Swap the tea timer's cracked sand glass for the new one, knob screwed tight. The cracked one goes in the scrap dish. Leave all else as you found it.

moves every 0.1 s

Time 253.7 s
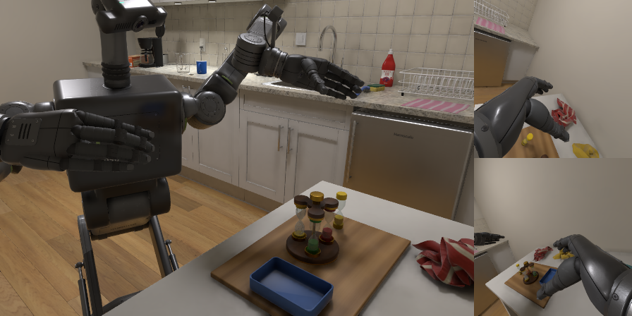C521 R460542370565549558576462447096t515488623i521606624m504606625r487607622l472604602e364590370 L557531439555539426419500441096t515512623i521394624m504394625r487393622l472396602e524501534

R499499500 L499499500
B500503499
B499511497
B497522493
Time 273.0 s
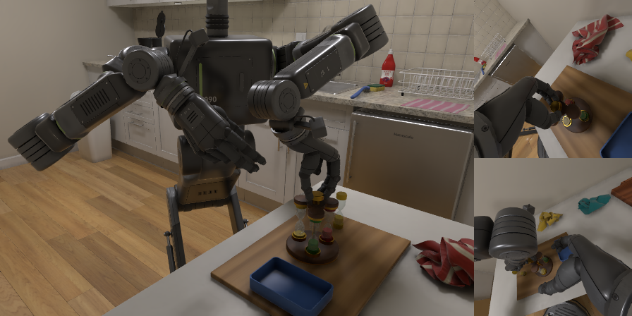C521 R506554405568560541529529409085t515497625i524596625m506597625r490540566l479539559e400558427 L542580411500600500410500457020t516471624i524436626m506437625r490457556l478458551e568505453

L500499502500526500500i500499500
L501499502500542501500t499502500i500499500m500498500e513484510
L501500501500554500500t499502500i500498500m500498500
L501499502500561500500t499504500i500497500m500496500e536493518
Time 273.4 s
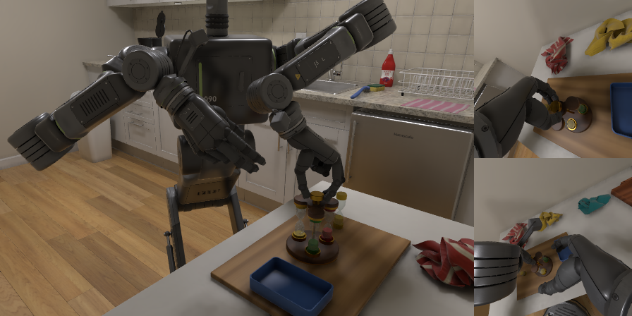C521 R506554405568560541529529409085t515497625i524596625m506597625r490540566l479539559e400558427 L542580412500600501402500519025t515474624i524433626m506434625r490457556l478458551e573499457

L501499502500562501500t500504500i500496500m500495500r500502503l500500503
L502499502499561501500r500503504l500501503
L501499501499561501500r500501505l501502506e545498532
L501499501499562500500r500501503l500501503
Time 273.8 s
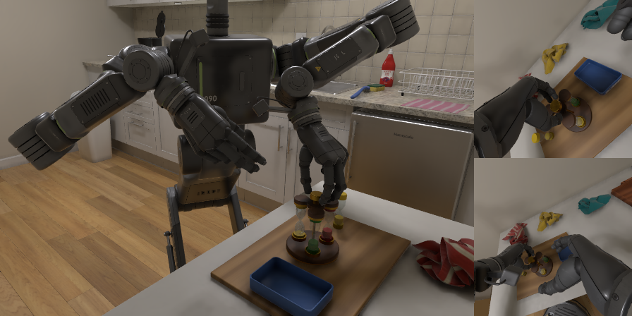C521 R507554406568560541529529409085t515497625i524596625m506597625r490540566l479539559e400558427 L542580412500600501453499588033t515477624i524430626m506429625r490459561l479460556e591499469

L501499501499560500500r500500502l500500503e542506536
L502499501499552501500r500500502l500500502
L502498501500543501500r500500502e519501522
L502499500500538501500r500500502
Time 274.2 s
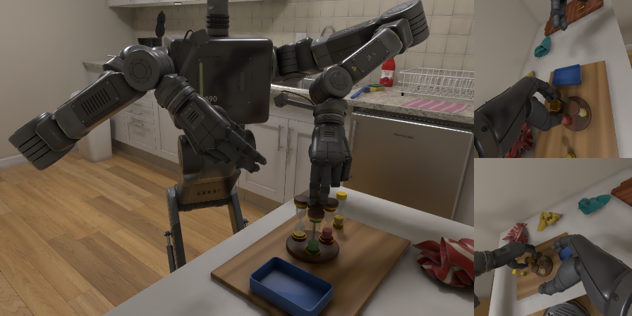C521 R507554406568560541529529409085t515497625i524596625m506597625r490540566l479539559e400558427 L543580412500600501523499597033t515477624i524430626m506429625r490460563l478460558e604500481

L500498499500534501500r500500502l501500501
L500498499499531501500r500500502
L500498499499530500500r500500502l500501501e512525503
L501499500499530500500l500501501e516542502
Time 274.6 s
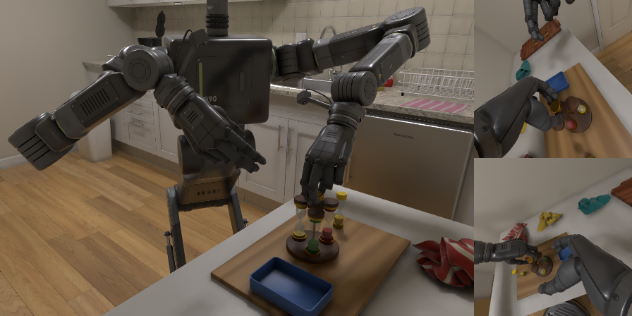C521 R506554406568560541529529409085t515497625i524596625m506597625r490540566l479539559e400558427 L543580412500600500563500578033t515477624i524430626m506429625r490460566l479461559e608504484

L501500501500532500500e513548500
L501500501500537500500e506551495
L500500502500541500500
L500499501499546500500
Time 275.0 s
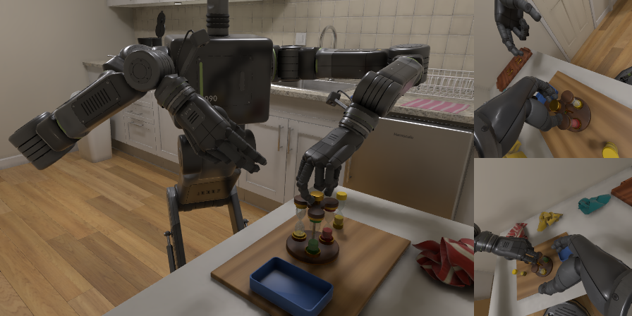C521 R507554405568560541529529409085t515497625i524596625m506597625r490540566l479539559e400558427 L543580412500600501594500535033t515477624i524430626m506429625r490460566l479461560e610523482

L499498500499553500500
L499499500500558501500
L499499500500560501500e459506460
L499499500499562500500
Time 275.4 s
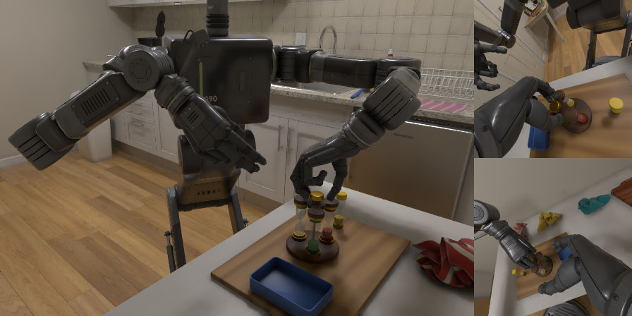C521 R507554405568560541529529409085t515497625i524596625m506597625r490540566l479539559e400558427 L543580412499600501594501465033t515477624i524430626m506429625r490460566l479461560e598530468

L499499500499563499500e449496464
L499499501499563499500e449490468
L499499501499562499500e453483475
L500499501499557499500e461479482
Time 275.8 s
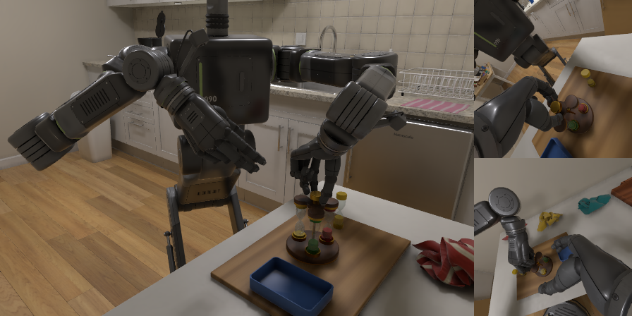C521 R506554405568560541529529409085t515497625i524596625m506597625r490540566l479539559e400558427 L542580412498600500531501405033t515477624i524430626m506429625r490460566l479461560e579526455

L501498500499544498500
L502498500499530498500e484488495
L501499501
L501499501500504500500
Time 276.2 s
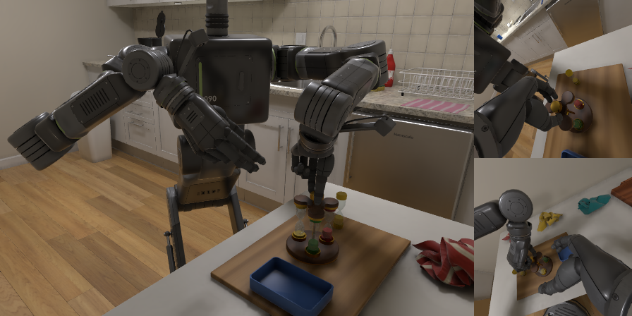C521 R506554405568560541529529409085t515497625i524596625m506597625r490540566l479539559e400558427 L542580411500600500485500401033t515477624i524430626m506429625r490460566l479461560e572521452

hold
hold
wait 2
Lt500496501i500506500m501505500
hold
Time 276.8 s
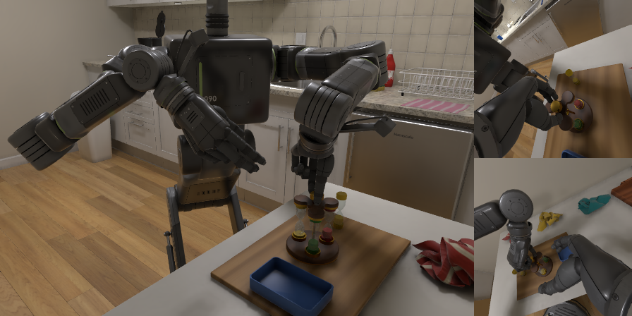C521 R506554405568560541529529409085t515497625i524596625m506597625r490540566l479539559e400558427 L542580411499600501485501401028t515476625i524433626m506432625r490460566l479461560e572521452

Lt500495500i500507500m500505500
Lt500494500i500502500m500505500
L501499501t500494498i499504498m500502499r500500499l500500499
Lt501487496i499508497m500505497r500500497l501500498
Lt501484495i499510497m499506497l501500497
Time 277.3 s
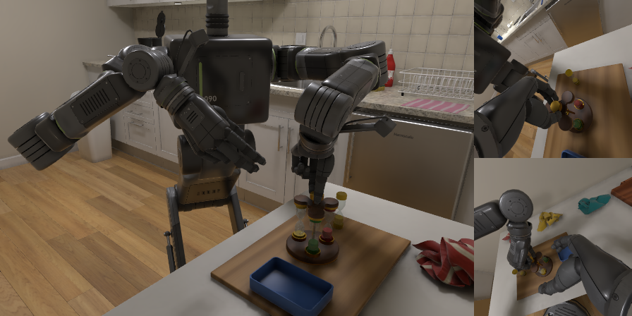C521 R506554405568560541529529409085t515497625i524596625m506597625r490540566l479539559e400558427 L542580411499600501485501401020t515471624i524436625m507436625r490460564l479461558e572521452

Lt502483495m499507497r500500497
L501499501499495500500t502483494i498511497r500500497l501500497
L501500501499483500500t502482494m500508497r500500497
L501501501500468500500r500500497l500500498
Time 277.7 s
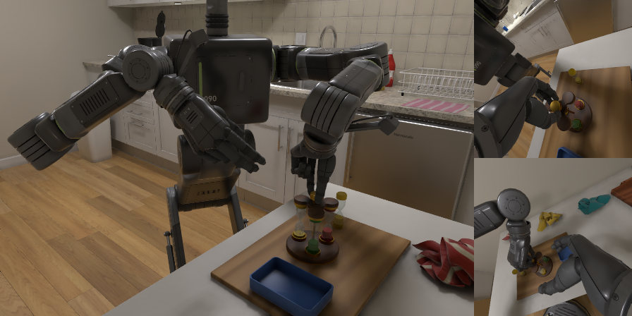C521 R506554405568560541529529409085t515497625i524596625m506597625r490540566l479539559e400558427 L543580411500600500495500400019t515470624i524436625m506436624r490460561l480461555e573522452

L501501501500452500500t502483495r500500497l500500498e525505511
L501501502500442500500t502482494i498512496l500500498
L502501502500439500500t503479493i498513496m500509496r500499498l500499498e545502524
L502501502500438500500t503477492i498514496m500510496
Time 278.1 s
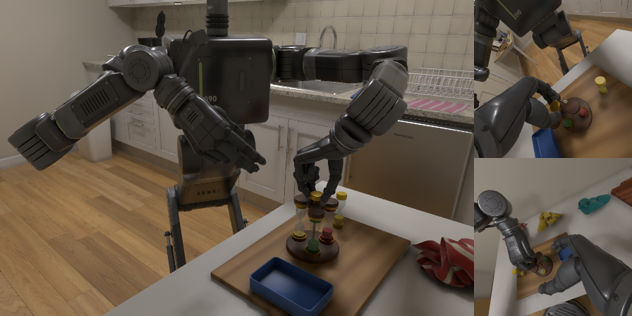C521 R506554405568560541529529409085t515497625i524596625m506597625r490540566l479539559e400558427 L543580411500600500565500424019t514470624i524436625m506436624r490460558l479461553e587524459

L501501502500438500500t504476492m499511496r500499498l500499499e548496535
L501501502500437501500m499511496r499499499l500499499
L502501502500438501500t504477492m499510496r499499499e539484540
L501501502500442500500t504478493i498512496m500509497r499499499l500499499
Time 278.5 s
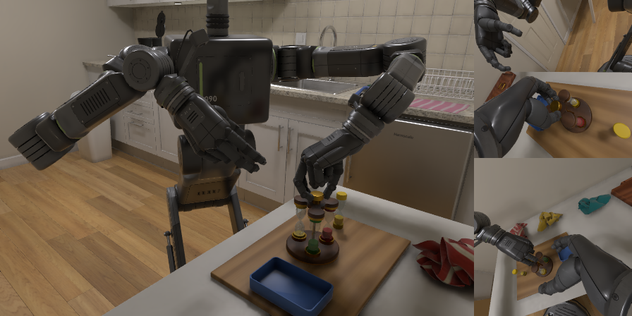C521 R507554406568560541529529409085t515497625i524596625m506597625r490540566l479539559e400558427 L543580411500600501599500514019t514470624i524436626m505436624r490458557l478459551e604520475

L501501502500451500500t504480493r500498499l500499499
L501501502500458500500t504481494i498512496m500508497
L500501502500463500500t504482494i498511496e498463511
L500501502499467500500t504483495e488454505
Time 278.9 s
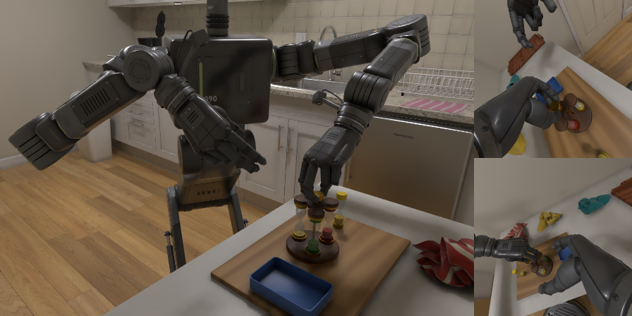C521 R507554405568560541529529409085t515497625i524596625m506597625r490540566l479539559e400558427 L543580412499600500574500567019t515470624i525437625m506437624r490457556l478458551e608508483

L501501502500473500500i497510497m500507498e485460501
L501501502500475499500t503482495i497511497e487473499
L500502503500475499500e493489498
L500502503501473499500e502507498
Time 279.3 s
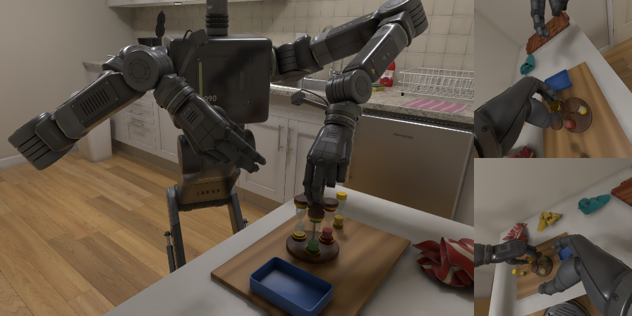C521 R506554406568560541530529409085t515497625i524596625m506597625r490540566l479539559e400558427 L543580412499600500549500587019t515470624i524436626m506436625r490457556l478458551e604496483

L500502502501468499500e507522495
L500502502500462499500t504484495i498511497e506534489
L501502502500456499500
L501502502500448500500i498510497m500506498
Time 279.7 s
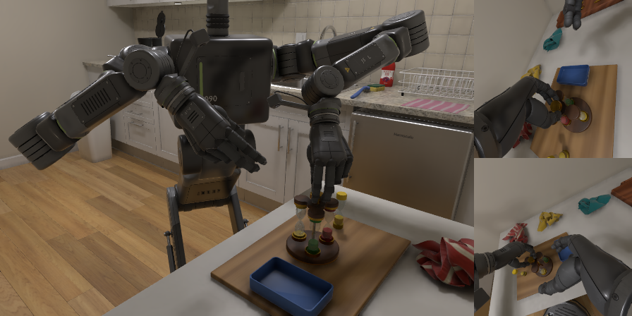C521 R507554406568560541529529409085t515497625i524596625m506597625r490540566l479539559e400558427 L543580412499600500499500600019t515470624i524436626m506437625r490457556l478458551e605506479

L500502502501442499500t503485496
L499502501501439499500e458502461
L499502501501437499500e450498462
L500501502501437499500
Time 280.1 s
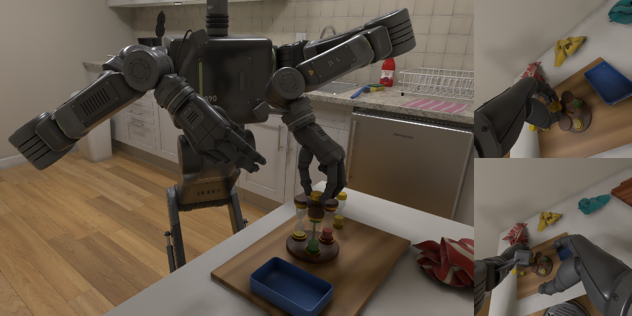C521 R506554406568560541529529409085t515497625i524596625m506597625r490540566l479539559e400558427 L543580411499600499417499556020t515471624i524437625m506437625r490457556l478458551e589506464

L500501501501438499500t503483495e459510473
L500502501502437499500e462512478
L500501502502441499500e464505483
L500501502501453499500e470497489
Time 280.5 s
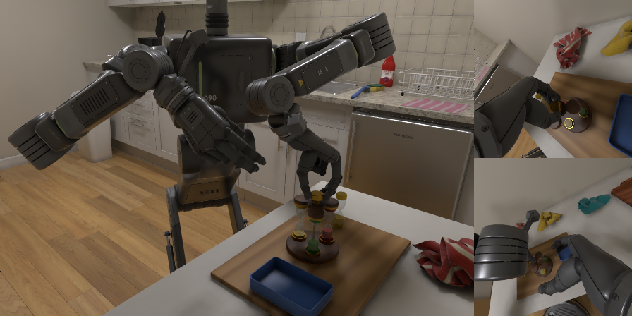C521 R506554406568560541529529409085t515497625i524596625m506597625r490540566l479539559e400558427 L542580411500600500401499483019t514471624i524437625m506437625r490457556l478458551e574508455

L500501501501466500500e480496494
L500501502501482500500
hold
hold
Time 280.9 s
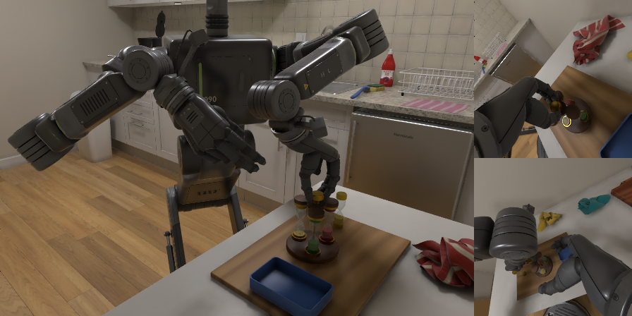C521 R506554405568560541529529409085t515497625i524596625m506597625r490540566l479539559e401558427 L543580411500600500411500454019t514471624i524437626m506436625r490457556l478458551e569507453

Lt504485496i499509498
L500500501500503501500t502493498i499504499m500502499
L500499501500513501500t500501500i499500500m500499500
L500499502500526501500i500499500
L500499502500542500500t500502500i500499500m500499500e512485509
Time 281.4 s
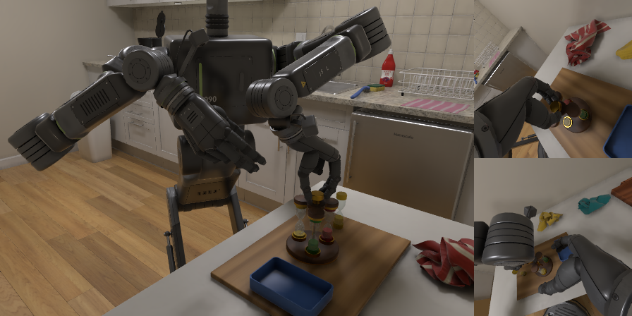C521 R506554405568560541529529409085t515497625i524596625m506597625r490540566l479539559e400558427 L542580411500600500404500471023t515473624i523435626m506435625r490457556l478458551e571506454

L501499502500554500500t500502500i500498500m500498500
L501499502500561500500t500504500i500497500m500496500
L501499502500561500500t500504500i500495499m500495500r500502504l500502504e536488523
L501499502500562500500r500501503l500501503
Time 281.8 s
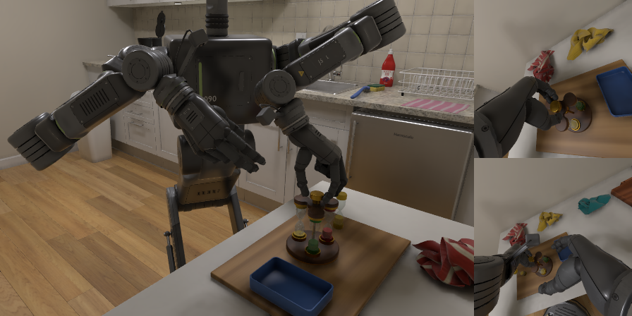C521 R506554405568560541529529409085t515497625i524596625m506597625r490540566l479539559e400558427 L542580412500600500408500540028t515475624i524432626m506432625r490457556l478458551e582499462

L501499501500562501500m501498500r500502506l501502506e545495533
L502499501500561501500r500501504l501500503
L502498501499560501500r500500504l500500503e541504536
L502498501499552501500r500500502l500500502
